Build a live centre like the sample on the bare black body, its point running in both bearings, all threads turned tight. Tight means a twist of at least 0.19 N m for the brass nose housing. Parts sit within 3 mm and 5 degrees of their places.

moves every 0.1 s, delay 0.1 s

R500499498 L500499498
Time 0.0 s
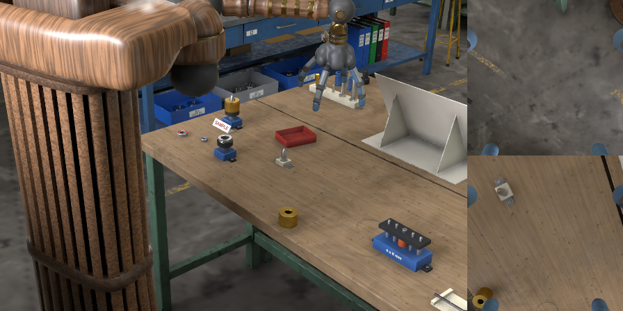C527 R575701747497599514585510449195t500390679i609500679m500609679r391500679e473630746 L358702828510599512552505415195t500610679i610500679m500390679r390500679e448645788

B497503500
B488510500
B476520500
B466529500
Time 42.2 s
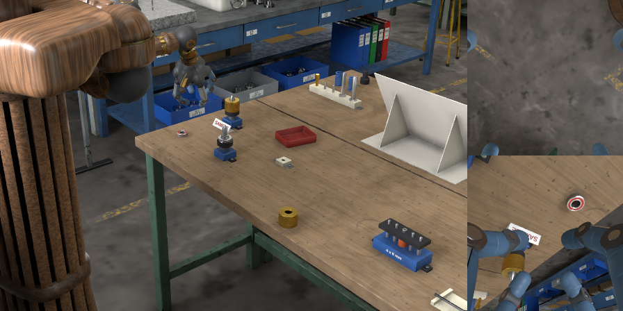C527 R460728804507591541450468581060t500460679i540500679m500540679r460500679e371673715 L316702818510599512552505415195t500610679i610500679m500390679r390500679e407645778

R476525527485500504500e528503516
R481528522482499503500e538509518
R485533516482499503500e543506520
R489537512484500503500
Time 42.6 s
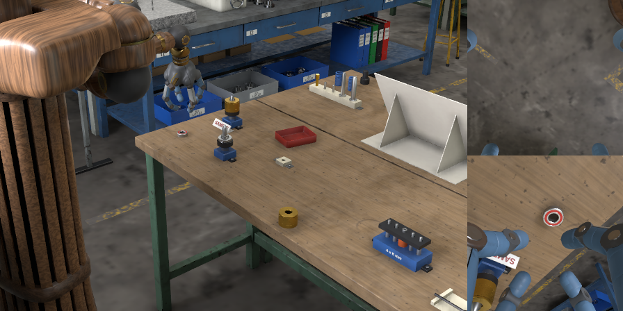C527 R450741815503598518451486586060t500460679i540500679m500540679r460500679e380675720 L316702818510599512552505415195t500610679i610500679m500390679r390500679e407645777

R491540509486500502500
R495534504492500501500
R498523500497500501500
R500511498
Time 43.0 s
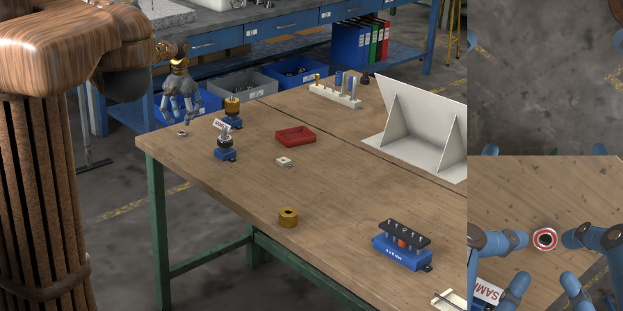C527 R446757819501600500452500588060t500460679i540500679m500540679r460500679e396677726 L316702818510599512552505415195t500610679i610500679m500390679r390500679e407645778

hold
hold
hold
R500508499
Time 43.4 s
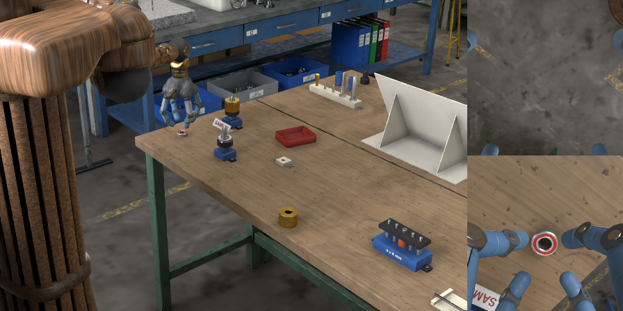C527 R446758819500600500452500588060t500460679i540500679m500540679r460500679e398678726 L316702818510599512552505415195t500610679i610500679m500390679r390500679e407645778

R501517499
R501522498e512506502
R501521498
R499515499
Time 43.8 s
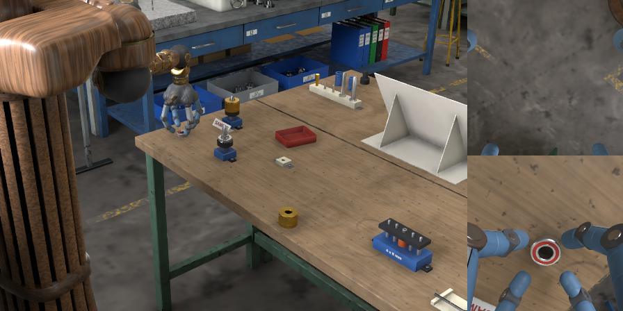C527 R446766819500600500452500588060t500460679i540500679m500540679r460500679e400680726 L316702818510599512552505415195t500610679i610500679m500390679r390500679e407645778

R500510498
hold
hold
hold
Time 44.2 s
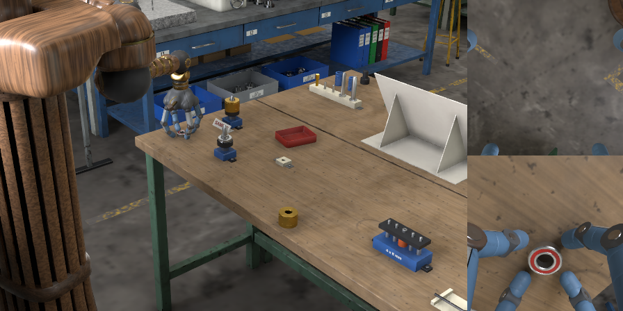C527 R446770819500600500452500588060t500460679i540500678m500540679r460500679e401682725 L316702818510599512552505415195t500610679i610500679m500390679r390500679e407645778

Rt500502500i498500500m500498500r502500500
Rt500504500i496500500m500496500r504500500
hold
Rt500504500i496500500m500496500r504500500
Rt500504500i496500500m500496500r504500500
Rt500504500i496500500m500496500r504500500
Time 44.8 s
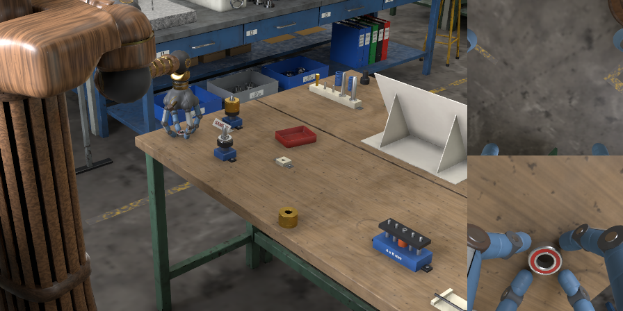C527 R446770819500600500452500588052t500464678i536500678m500536679r464500679e401682725 L316702818510599512552505415195t500610679i610500679m500390679r390500679e407645778

Rt500504500i496500500m500496500r504500500
Rt500504500i496500500m500496500r504500500
Rt500504500i496500500m500496500r504500500
Rt500504500i496500500m500496500r504500500
